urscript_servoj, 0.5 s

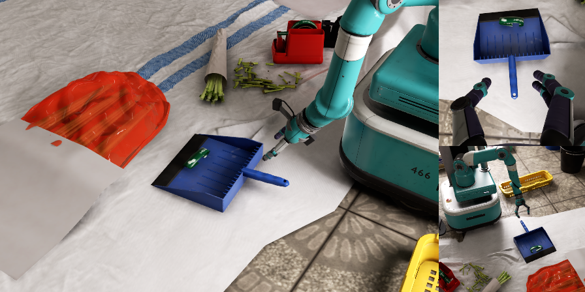R joints -66 68 104 -115 36 -113, 327 338 166, 57 4 -82, 7 -100 0, 65, tips 0 -40 122, 10 39 123, -10 39 123. Torso joints 5. Camera -183 1380 1151, 41 -64 -65, -84 -55 1
servoj([-1.1602, 1.1810, 1.8139, -2.0068, 0.6279, -1.9770])
rq_move(99)
set_thumb([0.000, -0.040, 0.122])
set_index([0.010, 0.039, 0.123])
set_middle([-0.010, 0.039, 0.123])
set_torso([0.005])

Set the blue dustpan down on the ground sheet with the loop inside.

servoj([-1.1817, 1.1206, 1.8624, -1.9546, 0.6281, -2.0104])
rq_move(97)
set_index([0.010, 0.040, 0.123])
set_middle([-0.010, 0.040, 0.123])
